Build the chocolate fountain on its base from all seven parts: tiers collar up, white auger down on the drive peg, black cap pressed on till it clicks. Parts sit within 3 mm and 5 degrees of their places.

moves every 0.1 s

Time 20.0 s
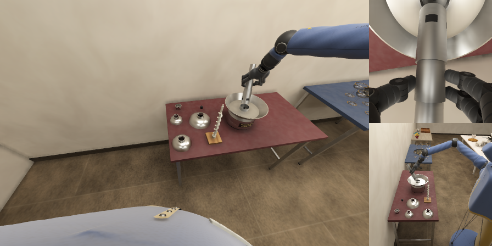C548 R614618448509582557401501515041t500467676i515530677m485532678e655515306

R495490482518496498500i500486496
R495491481518496498500
R496493481518496499500e530520466
R496494480519496499500e528521466
R496496479519497499500
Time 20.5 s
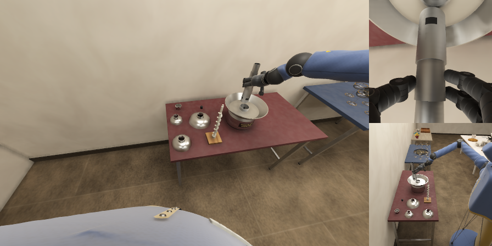C548 R612614440507559581400500509041t500467676i515530677m485532678e670522288

R496497479519497499500
R497499479519497499500
R498501479519497499500
R498503479519497500500e518547474
R499503481517498500500e515549478
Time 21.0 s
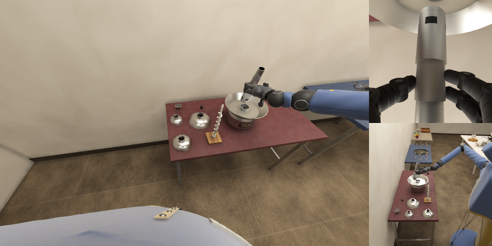C548 R611614430504530595400500505041t500467676i515530677m485532678e681539274

R500502485514499499500
R499500490510500499500
R498500495
hold
hold
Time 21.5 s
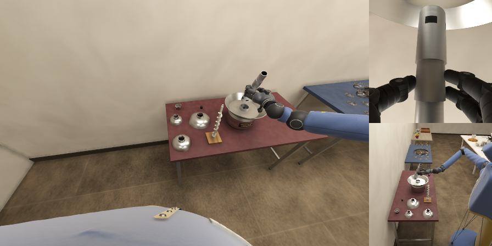C548 R611615425504517598400500504041t500467676i515530677m485532678e683550270

hold
R499498499501500500500
hold
R498497500498499500500
R498496500493499501500
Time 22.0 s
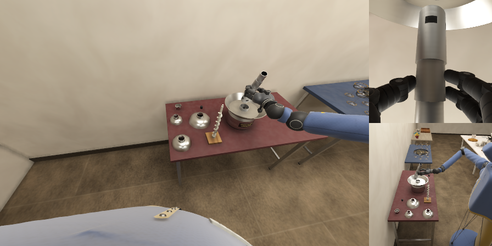C548 R611615425504517598400500504041t500467676i515530677m485532678e683550270

R498495499490500501500
R498496499487500501500
R498496499486500501500
R499495500486500501500e495475506
R499496499487500501500e494476508
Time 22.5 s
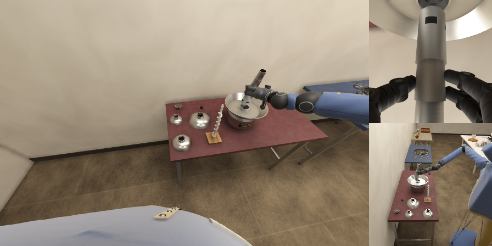C548 R611615425503538592400498504041t500467676i515530677m485532678e683539270

R498495500489500501500
R498496499492501501500
hold
hold
hold
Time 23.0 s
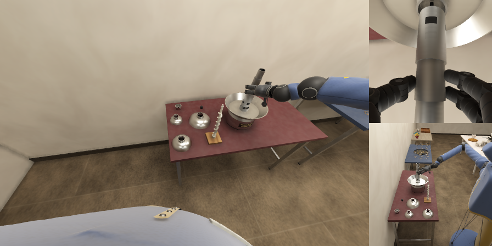C548 R611615425503548587400497505041t500467676i515530677m485532678e681533272

Ri500487497m500480494
R499497500
R499497501
hold
hold
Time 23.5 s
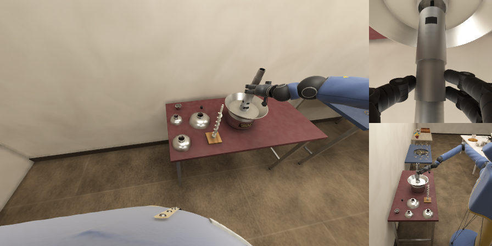C548 R611615426503548587400497505041t500467676i515530677m485532678e681533272

R498498499
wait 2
R499499498499500500500
R499501498498500500500
R499502498497500500500
R499501498
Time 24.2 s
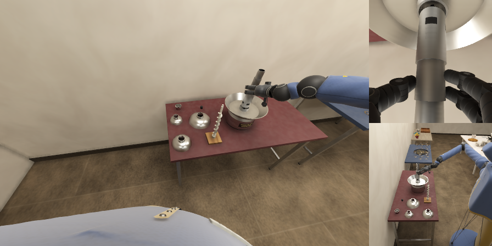C548 R612617425503551586400497505041t500467676i515530677m485532678e680533273

hold
hold
hold
R499498499
R499500499499500499500
R499502499
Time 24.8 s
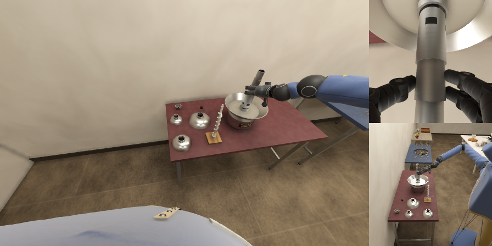C548 R612617425503552586400497505041t500467676i515530677m485532678e680533273

R498503500
R498504499
R498503499
R499503499
R499503499
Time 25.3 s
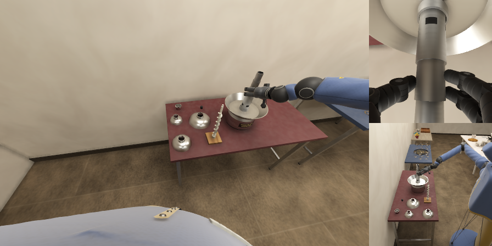C548 R612620425503552585400498505041t500467676i515530677m485532678e680534274

R499504499
R499504499e500503501
R499503499e500501500
R498502499
R498503499
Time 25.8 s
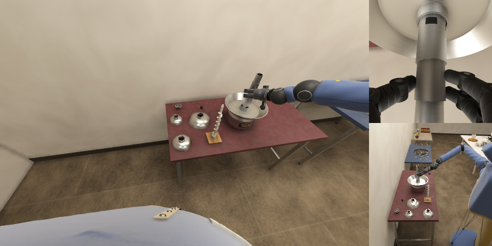C548 R612623425503552585400498505041t500467676i515530677m485532678e680535275

R499503499
R499497499
R499497499
hold
hold
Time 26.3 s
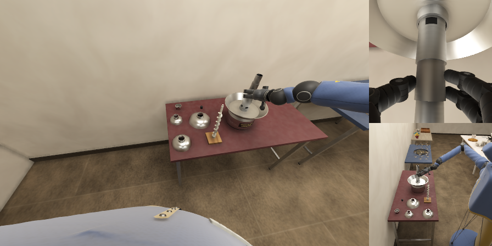C548 R612624425503552585400498505042t500467676i515530677m485533678e680535275

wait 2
Rt500520494i500488498
R499498499t500510498i500494499m500490498
Rt500499500i500500499m500500501
Rt500498500i500502500m500502500
Rt500497500i500503500m500503500
Rt500497500i500504500m500504499
Rt500493500i500509500m500508499
hold
Ri500506501m500505500
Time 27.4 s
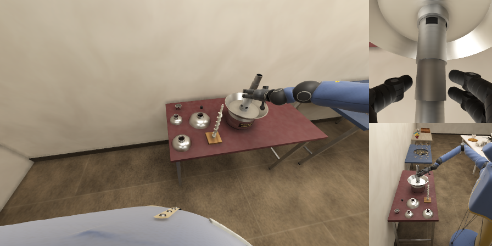C548 R612624425503552585400498505059t500459676i515540677m485541678e680535275

Rt500497500
Rt500498501i500502501
Ri500501500
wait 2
R498495492
R498491483
R498485472
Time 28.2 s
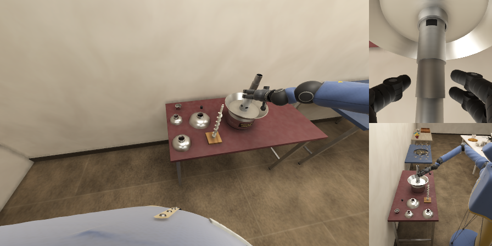C548 R612622422503552585400498505063t500456677i515542678m485542678e681535272

R497482464500499500500e511496471
R492484463499498500500e510493471
R485489467498497500500t500496500i500504500m500504500e507496479
R471497476496495500500t500495500i500505500m500505500e501497496
R458504484495492499500m500504500e495495512
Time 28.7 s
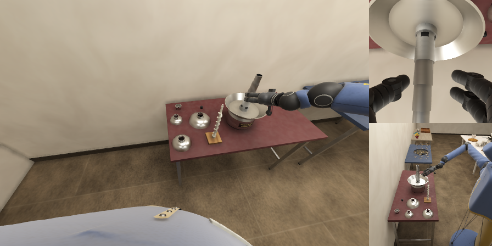C548 R608617407500553585400498502066t500455677i515543678m485544678e685532262

R450511495494490499500e488492528
R449515504493489499500e484493536
R449518510492488500500e482496539
R451520513491487500500e479499542
R453521516491486499500e478499541
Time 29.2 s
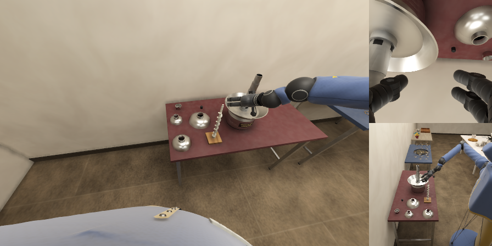C548 R579626407484564575402498480072t500452677i515547678m485547678e676529281

R455523517492486499500e476501541
R456526517492486499500
R456527517491486499500
R456528516491487499500
R458530515492488500500e470511540
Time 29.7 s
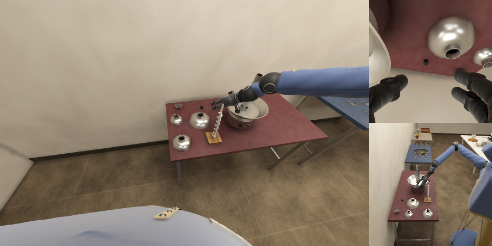C548 R556640416468576557410495457073t500451677i515547678m485547678e662530304

R459532514493488500500e469512538
R460533512494489499500
R463535510495491499500
R468532509496493500500
R478526507497496500500e480518520
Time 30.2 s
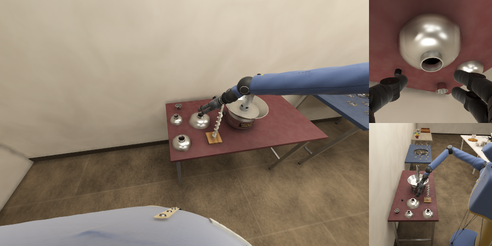C548 R537659422460581542419490442073t500451677i515547678m485547678e646539322

R487518505499498500500e485512514
R494508503e494508506
hold
hold
hold
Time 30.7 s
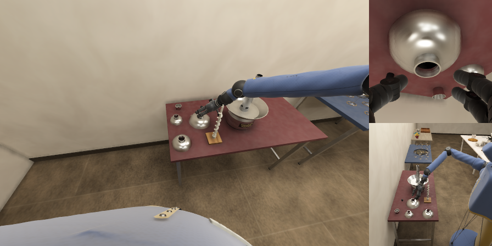C548 R533665424459582541420489441073t500451677i515547678m485547678e642542326

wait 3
R499499499
hold
hold
R499505503500500499500t500502500i500499500m500499500
R497512506t500508499i500494500m500494500
R494519509t500503500i500498500m500498500
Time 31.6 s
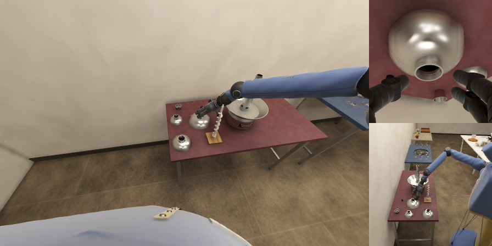C548 R533668426459582541420490441066t500456676i515544678m485544678e641544327

R493520510t500509498i500493499m500493499
R493518508t500498500i500501500m500501500
R495511506i500501500e491510507
R496505502
hold
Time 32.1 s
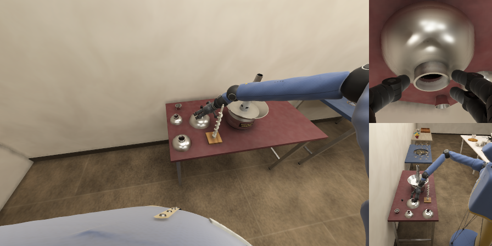C548 R531675429459582541420490441066t500455676i515543678m485544678e636549330

hold
Rt500504500i500496500m500496500
Rt500510500i500495500m500490500
Rt500505500m500495500
Rt500505500i500495500m500495500
